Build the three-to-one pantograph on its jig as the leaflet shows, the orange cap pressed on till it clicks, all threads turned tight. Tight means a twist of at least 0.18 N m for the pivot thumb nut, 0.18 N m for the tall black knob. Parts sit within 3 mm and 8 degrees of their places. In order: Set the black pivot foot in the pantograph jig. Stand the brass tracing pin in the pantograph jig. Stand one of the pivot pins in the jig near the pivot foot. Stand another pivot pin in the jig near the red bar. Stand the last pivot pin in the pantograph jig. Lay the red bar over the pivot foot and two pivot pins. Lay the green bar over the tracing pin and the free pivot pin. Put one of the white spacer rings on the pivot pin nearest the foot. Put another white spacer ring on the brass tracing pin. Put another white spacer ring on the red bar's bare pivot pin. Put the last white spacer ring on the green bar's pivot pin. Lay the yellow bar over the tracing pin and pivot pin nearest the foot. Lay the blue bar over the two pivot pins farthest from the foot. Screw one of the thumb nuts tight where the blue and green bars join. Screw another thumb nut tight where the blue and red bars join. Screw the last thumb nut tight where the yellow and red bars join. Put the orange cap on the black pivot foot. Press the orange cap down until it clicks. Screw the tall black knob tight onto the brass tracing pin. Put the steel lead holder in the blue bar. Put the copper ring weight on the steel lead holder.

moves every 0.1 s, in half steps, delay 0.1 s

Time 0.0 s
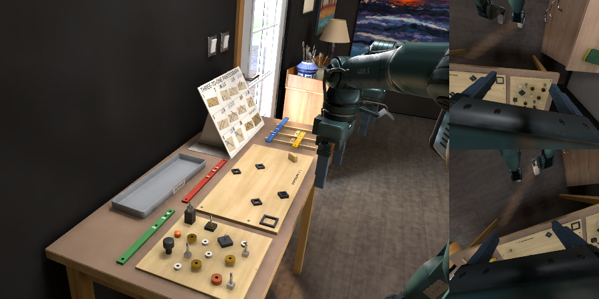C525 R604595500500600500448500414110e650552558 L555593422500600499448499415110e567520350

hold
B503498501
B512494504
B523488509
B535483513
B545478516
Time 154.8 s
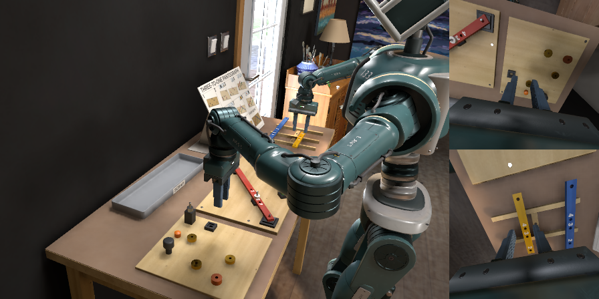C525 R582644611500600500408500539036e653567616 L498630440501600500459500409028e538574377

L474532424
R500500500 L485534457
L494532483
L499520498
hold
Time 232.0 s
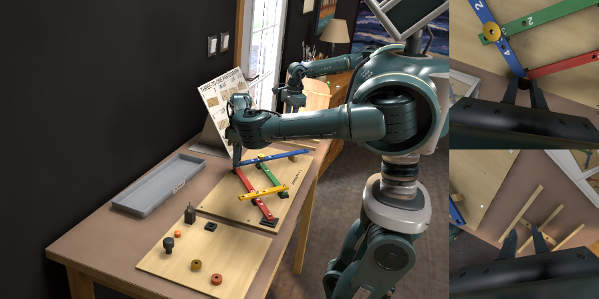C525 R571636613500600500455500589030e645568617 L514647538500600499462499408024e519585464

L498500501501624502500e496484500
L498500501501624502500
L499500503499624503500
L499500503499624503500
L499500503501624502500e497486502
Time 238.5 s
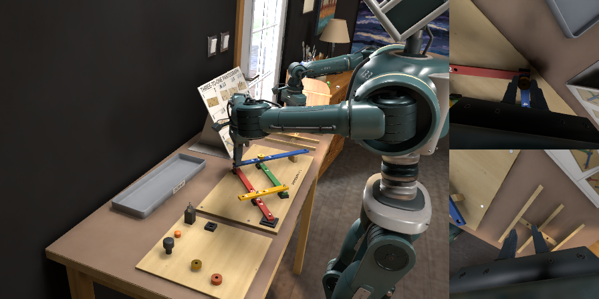C525 R571636613500600500455500589030e645568617 L514648538499600499506501600024e518579465

L499500503503624501500
L501500502503624501500
L501500502501624502500
L501500502501616502500e498490501
L501500502500574500500
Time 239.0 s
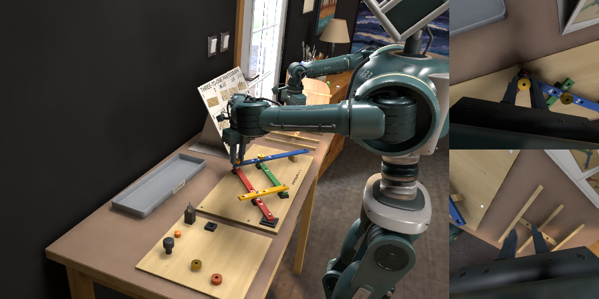C525 R571636613500600500455500589030e645568617 L513648538498600500592501540024e517577465

L501500502500528500500
hold
hold
L501500502502450499510
L501500502501400497507
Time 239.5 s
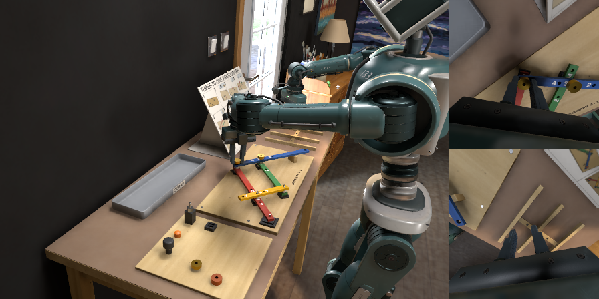C525 R571636613500600500455500589030e645568617 L514648539499600500592501540030e517577465

L499502498499378498500
L499500498500376500500e500504500
L499500498500376500500
L499500498499376498500
L499502498501376497500e501506497
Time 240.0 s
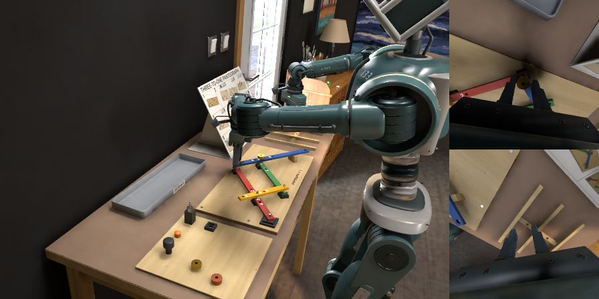C525 R571636613500600500455500589030e645568617 L514648538498600500504501600031e518579464

L500500500502376499500
L500500500500376500500
L500500500499378498500
L500500500499376498500e502504503
L500500500499376498500
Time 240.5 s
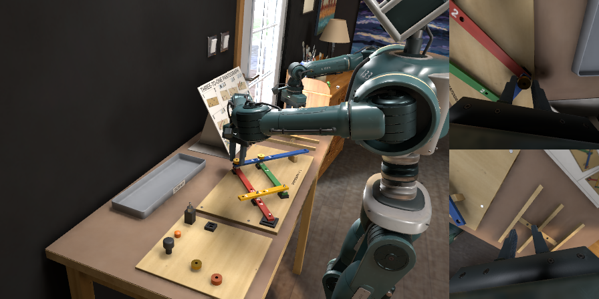C525 R571636613500600500455500589030e645568617 L514648539498600499418499557031e518581464

L500500500500376500500
L500502500502376499500
L500500500501376497500e501508494
L500500500501376497500
L500500500499376498500
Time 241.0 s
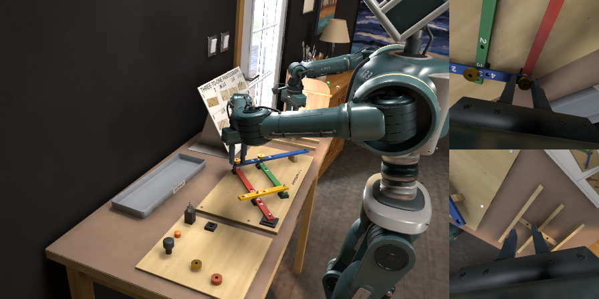C525 R571636613500600500455500589030e645568617 L514648538499600499413499450031e519583464

L500500500499376498500e503510501
L500500500499376498500
L500500500500378500500
L499502498500376500500
L499500498500376500500e502510496
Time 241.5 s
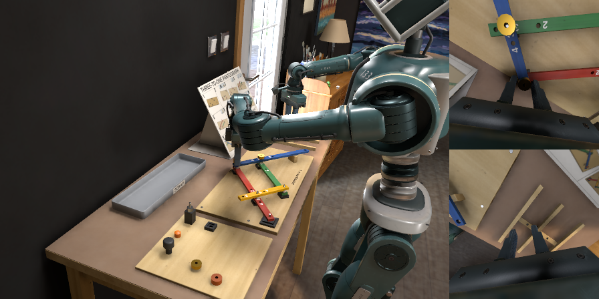C525 R571636613500600500455500589030e645568617 L514648539499600499518500402031e520587464

L500500500499376498500
L500500500500394500487
L500500500500476500500
L500500500500566500500e496488498
L500500500501614502500
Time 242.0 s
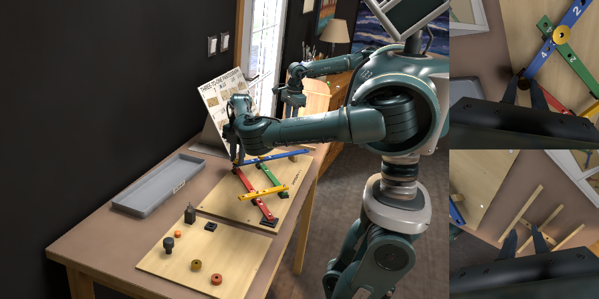C525 R571636613500600500455500589030e645568617 L514648538499600499558500418025e520588464

L500500500501624502500
L500500500500624500500e495484503
L501500502500622500490
L501500502501624502500
L501500502501624502500
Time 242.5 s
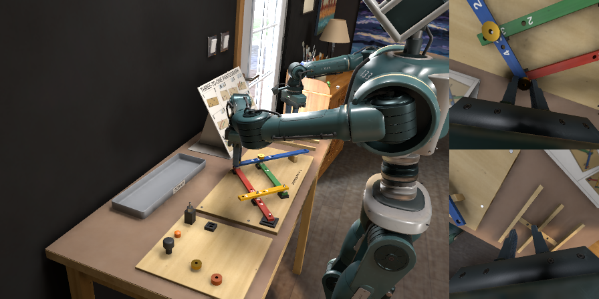C525 R571636613500600500455500589030e645568617 L514648538499600499452499412025e519585464

L499500503501624502500e497484502
L499500503501624502500
L501500502501624502500
L501500502500624500500
L501500502500624500500e498486504
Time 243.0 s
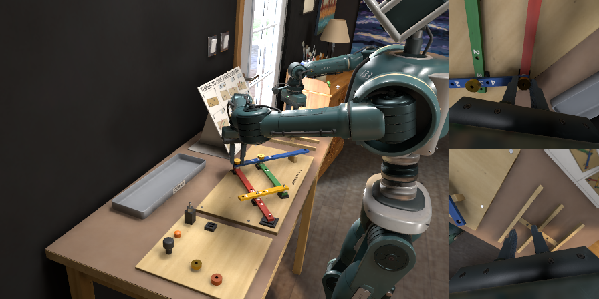C525 R571636613500600500455500589030e645568617 L514648538498600499400499505025e518582464

L501500502501624502500
L501500502501624502500
L501500502500624500500
L502500503501626502500e498490501
L502500503501620502500
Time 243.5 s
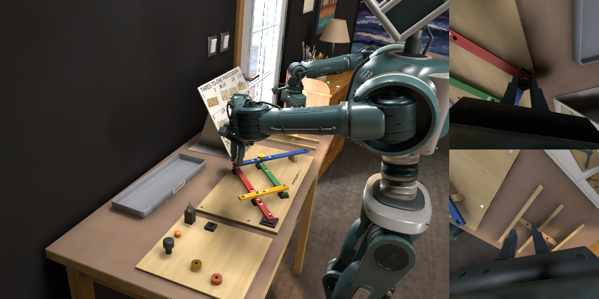C525 R571636613500600500455500589030e645568617 L513648538498600499462500592025e518579465

L502500503501592502500
L502500503503560501500
L502500503502544499500
L502500503502542499500
L500500500500496500500
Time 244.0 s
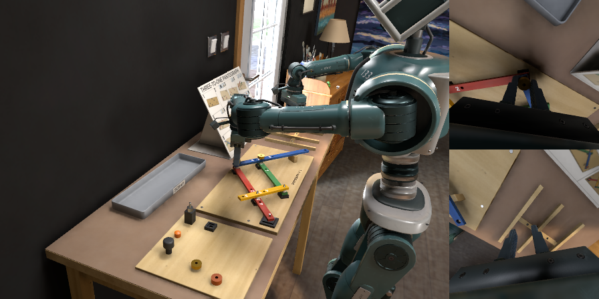C525 R571636613500600500455500589030e645568617 L513648538499600499520501598025e518579465

hold
hold
hold
hold
L498500501500524500500
L498500501500546500500
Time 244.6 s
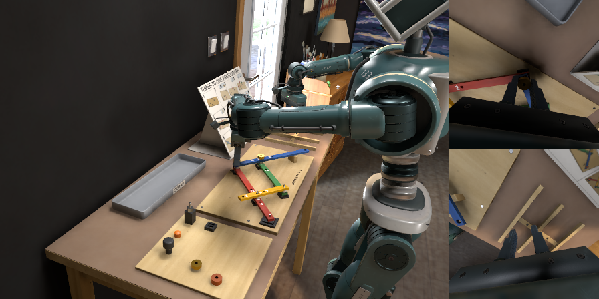C525 R571636613500600500455500589030e645568617 L513648538498600499513501599025e518579464

L500500500500538500500
hold
hold
hold
L500500500500532500500
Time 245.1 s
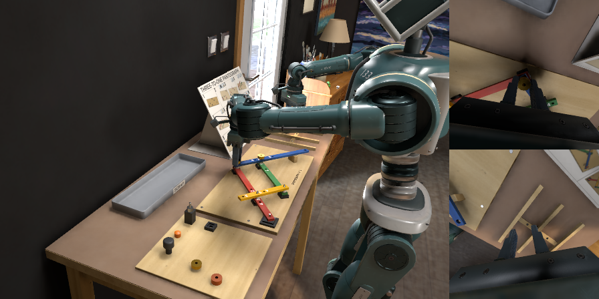C525 R571636613500600500455500589030e645568617 L513648538499600499534501594024e518579464

L500500500501560502500e498490504
L500500500501546502500
L500500500500518500500
hold
hold
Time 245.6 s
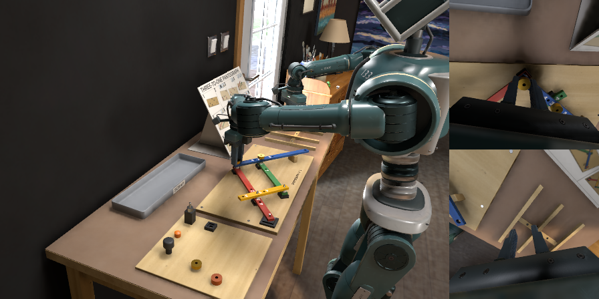C525 R571636613500600500455500589030e645568617 L513648538498600500559501581023e518578465

L500500500500518500500
L500500500500532500500
L500500500500526500500
hold
hold
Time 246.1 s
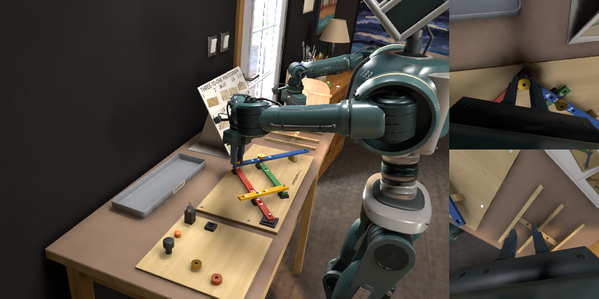C525 R571636613500600500455500589030e645568617 L513648538499600500570501571023e518578465

L500500500500502500513
hold
hold
hold
hold
hold
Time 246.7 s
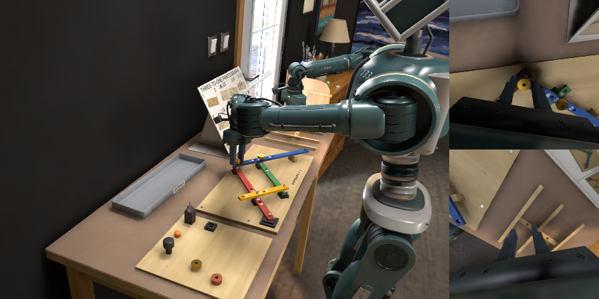C525 R571636613500600500455500589030e645568617 L513648538499600500571501571036e518578465

L500496500
L499482494500498500500
L496466482500492500500
L488460451500478500500
L481464420500462500500
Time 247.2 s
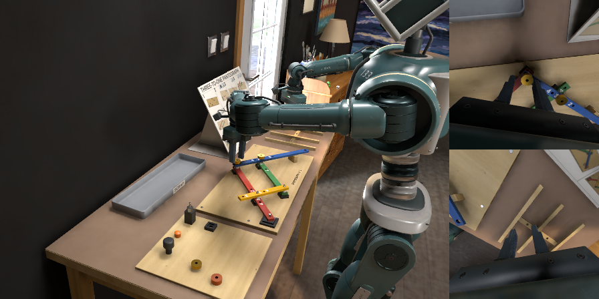C525 R571636613500600500455500589030e645568617 L512643534498600500565501576036e515575459

L474474394500440500500e472480392
L472482383500420500500e480482385
L472488380499408498500e490488386
L472492380499404498500
L471494379499402498500
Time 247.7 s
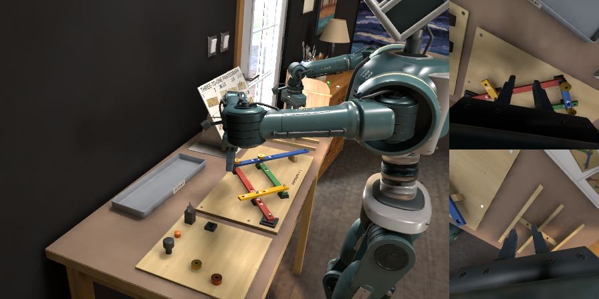C525 R571636613500600500455500589030e645568617 L505638504498600499500501600036e511571430

L471496379499402498500
L471498379500402500500
L471500379500402500500e535492393
L471504379499402498500e540488402
L472504380499402498500
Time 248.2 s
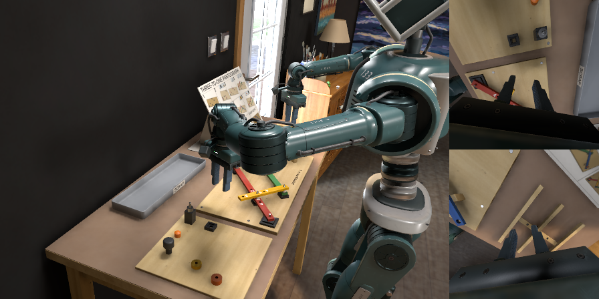C525 R571636613500600500455500589030e645568617 L498637472499600499422500562036e519570401

L472506380500402500500
L472508380500402500500
L471512379499404498500
L472514380499406498500
L473518385500414500500
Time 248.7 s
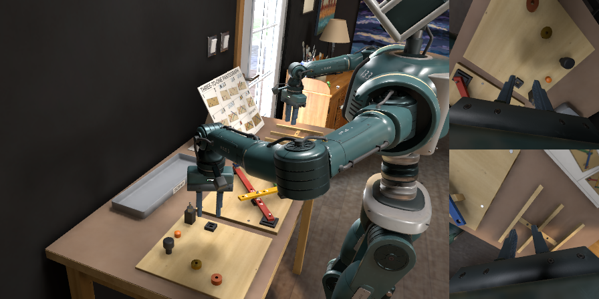C525 R571636613500600500455500589030e645568617 L491640440500600499402500478036e533569381

L476524394500430500500
L480534416500452500500
L485540439500472500500
L493540469500488500500
L496534490
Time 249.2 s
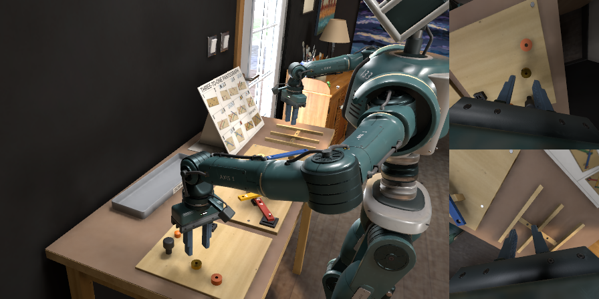C525 R571636613500600500455500589030e645568617 L486649421501600499419500442036e540570374

L500520500
hold
hold
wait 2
L500510500
L501520502
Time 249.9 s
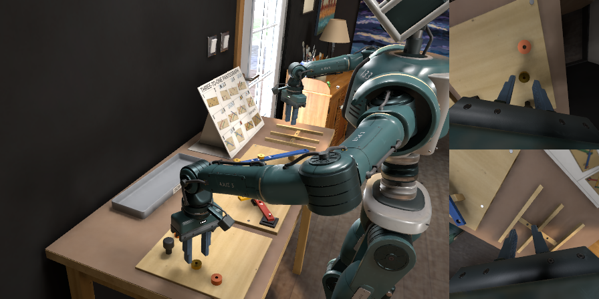C525 R571636613500600500455500589030e645568617 L486651421501600499419500442036e540570375

L501528502e489502509
L500526500
L499520498
L500514500500500500464
hold
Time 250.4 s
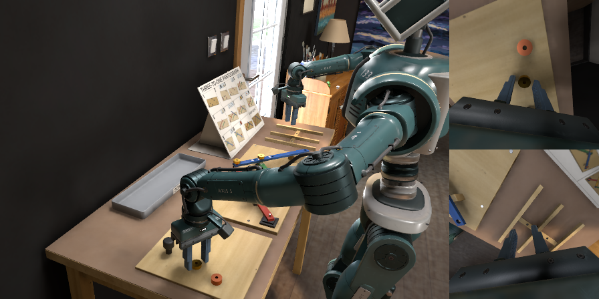C525 R571636613500600500455500589030e645568617 L487658420501600499419500442036e538571376

hold
hold
hold
hold
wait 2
L506482510500492500500
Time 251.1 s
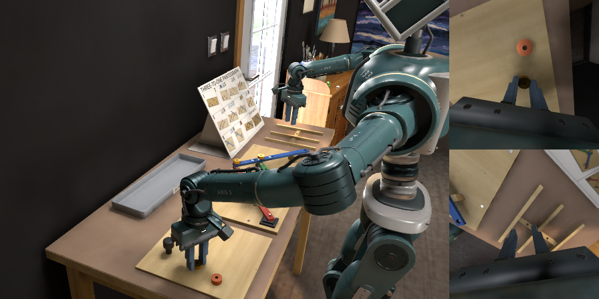C525 R571636613500600500455500589030e645568617 L486658421501600499419500442023e538571376

L515462524500482500500
L531452554500460500500
L548456581500438500500
L559462602500424500500
L566470609499416498500
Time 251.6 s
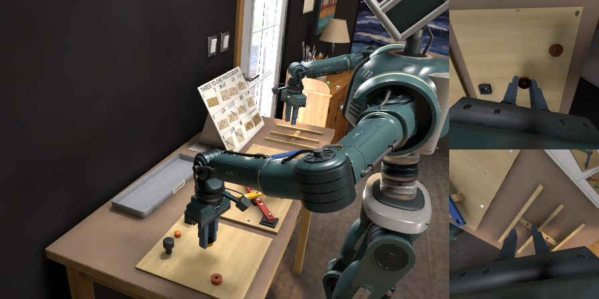C525 R571636613500600500455500589030e645568617 L494648434500600499443499418023e538570376

L568478613501412497500e457510544
L568482613502410499500e451510554
L570484615502410499500e447514566
L568488613500410500500e446522579
L566492612500410500500e448526590
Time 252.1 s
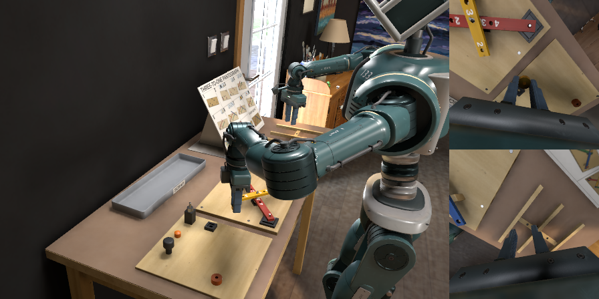C525 R571636613500600500455500589030e645568617 L514642466500600498526498404023e524574393

L565496608502412499500e455528597
L560502595502422499500
L546506577500434500500
L530512552500456500500
L517516527500478500500
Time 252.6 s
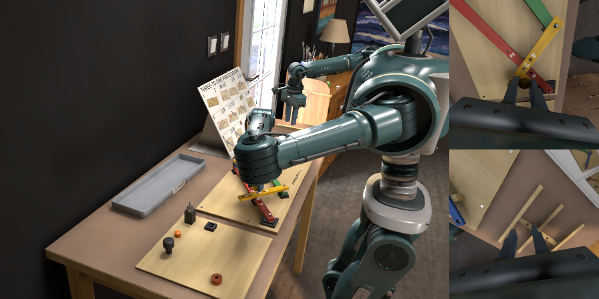C525 R571636613500600500455500589030e645568617 L527643489500600498578499437023e515581415

L506512510
L502504503503498501500
hold
hold
hold
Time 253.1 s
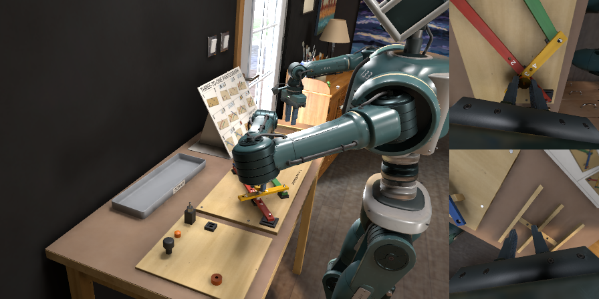C525 R571636613500600500455500589030e645568617 L528645490499600499580500440023e515583416

L500502500
L500506500
L500510500
L498512501
L498508501
L500504500
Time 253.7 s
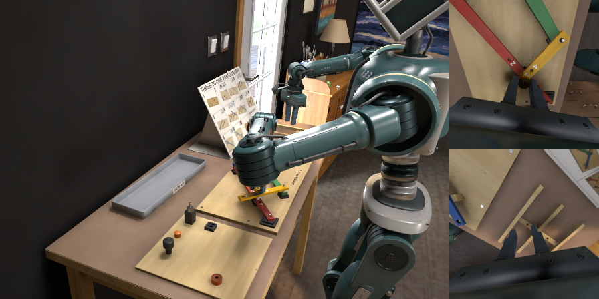C525 R571636613500600500455500589030e645568617 L528647490499600499580500440023e515584416

L500500500
hold
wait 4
L500500500500548500500
L500500500500596500500
L501500502500618500500e493480504
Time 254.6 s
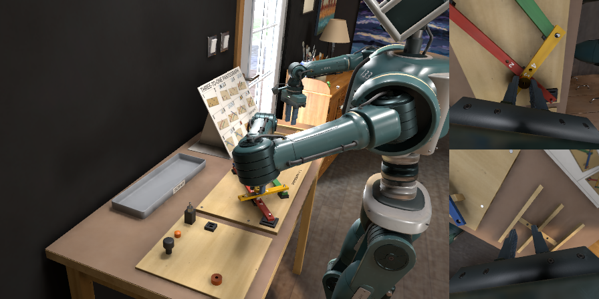C525 R571636613500600500455500589030e645568617 L528647490499600499556500417023e515583417

L501500502500618500500
L501500502500618500500
L501500502500618500500e495482503
L503500501500620500500
L503500501500620500500
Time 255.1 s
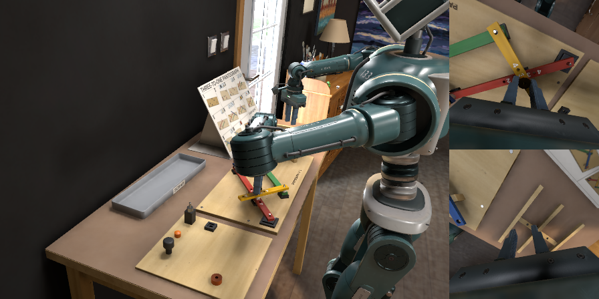C525 R571636613500600500455500589030e645568617 L528647490499600499454499411023e514578418

L502500499500620500500e496480505
L502500499500614500500
L502500499500586500500
L500500500500558500500
L500500500500542500500
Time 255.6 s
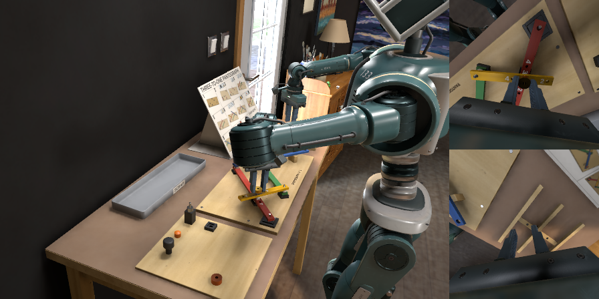C525 R571636613500600500455500589030e645568617 L528647490499600500403499478023e513574419

L500500500500540500500
L500500500500540500500
L500500500500544500500
L500500500500570500500e497484507
L500500500500600500500
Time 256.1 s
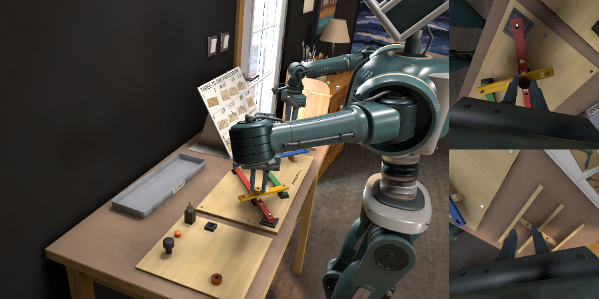C525 R571636613500600500455500589030e645568617 L528647490499600500403500522023e513573419

L500500500500614500500
L500500500500618500500
L500500500501620502500e498484508
L500500500501620502500
L501500502501618502500
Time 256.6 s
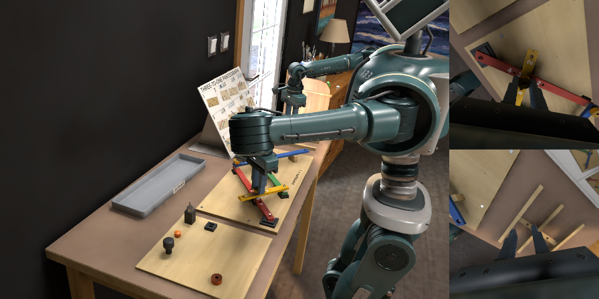C525 R571636613500600500455500589030e645568617 L528647490500600499472501596023e512569421

L499500503501618502500e498486508
L499500503501618502500
L499500503501620502500
L499500503503620501500e500486507
L499500503502614499500
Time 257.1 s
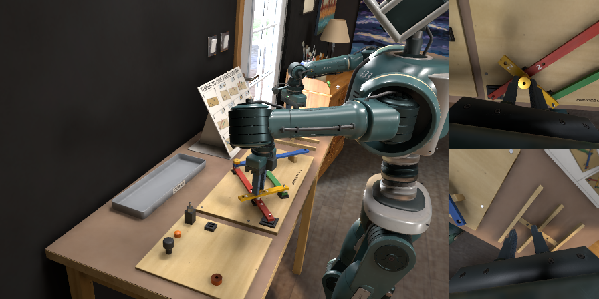C525 R571636613500600500455500589030e645568617 L528647490499600499571502570023e511565422

L500500504502588499500
L500500504503558501500
L500500504503542501500
L500500504502540499500
L500500504502540499500e500492504
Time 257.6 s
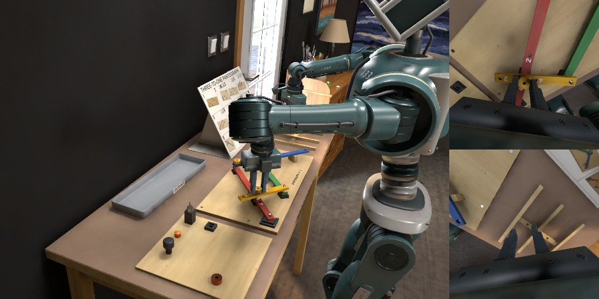C525 R571636613500600500455500589030e645568617 L528647490499600498598501520023e511563423

L502500503503536501500
L502500503503522501500
hold
hold
L500500500500500500500
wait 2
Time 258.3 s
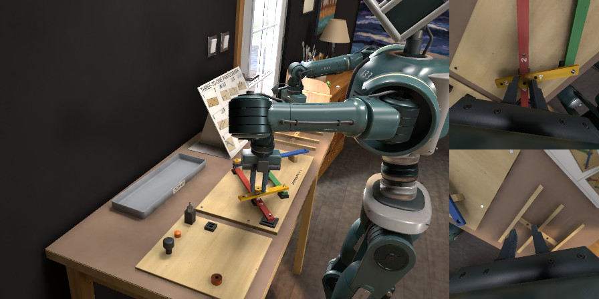C525 R571636613500600500455500589030e645568617 L528647490499600498600501503023e511562423

hold
L501500502502450499510
L500500504502400499508
L501502502502378499500
L500500500500376500500e500510493
L499500498499376498500
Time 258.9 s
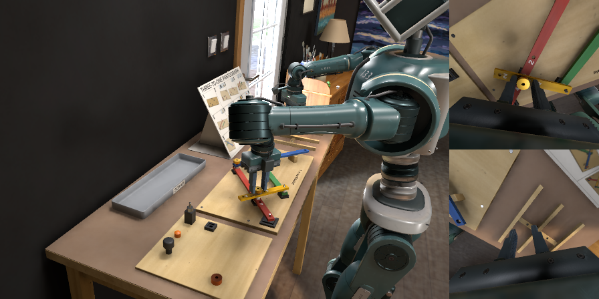C525 R571636613500600500455500589030e645568617 L528647490499600499576501565031e512565422

L500500500499378498500
L500502500500376500500
L500500500500376500500e501510494
L500500500500376500500
L500500500500378500500
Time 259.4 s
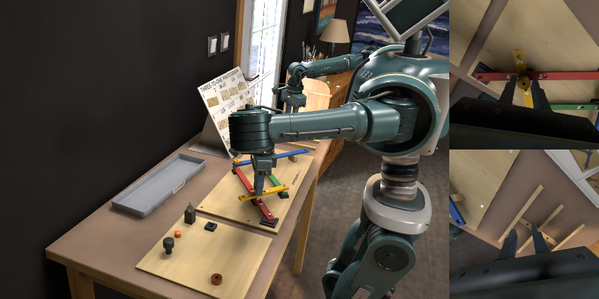C525 R571636613500600500455500589030e645568617 L528647490500600499474501597031e512569421

L499500498499376498500
L500500500502376499500e503514493
L500500500500376500500
L500500500500378500500
L500500500499376498500e503518493
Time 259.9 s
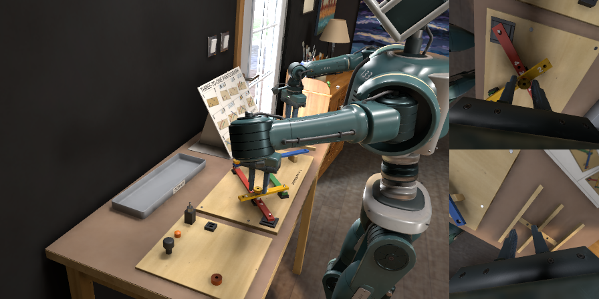C525 R571636613500600500455500589030e645568617 L528647490499600499402499519031e513574419

L500500500500376500500
L500502500500376500500e503516493
L499500498502376499500
L499500498502376499500e505516497
L500500500499376498500
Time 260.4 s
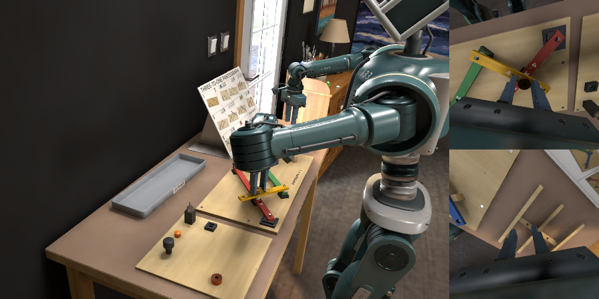C525 R571636613500600500455500589030e645568617 L528647490499600500441499419031e514578418

L500500500499376498500
L500500500500376500500e505518497
L500500500500378500500
L500500500500394500487
L500502500500476500500e500500500
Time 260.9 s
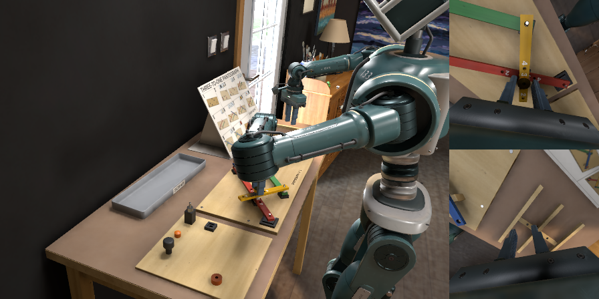C525 R571636613500600500455500589030e645568617 L528647490500600499546499411030e515583417

L500502500500566500500
L500502500500614500500
L500502500500624500500e494480506
L500502500500624500490
L500502500500624500500
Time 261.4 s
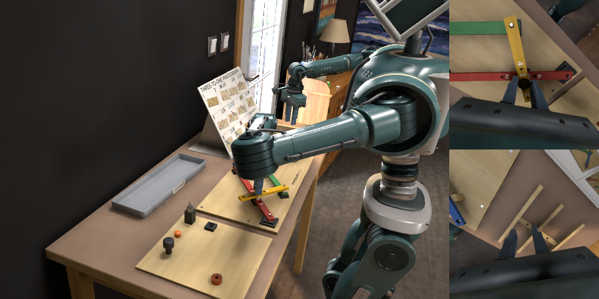C525 R571636613500600500455500589030e645568617 L528647490499600499480499402025e514579418

L501502502500624500500e495482503
L501502502500624500500
L501502502500624500500
L500502500502624499500e497480502
L500502500502624499500
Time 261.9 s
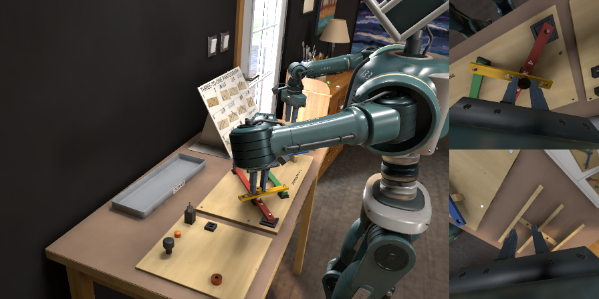C525 R571636613500600500455500589030e645568617 L528647490499600499403499476025e513574419

L501502502501622502500
L501502502501624502500
L501502502500624500500e496482509
L501502502500624500500
L501502502501624502500
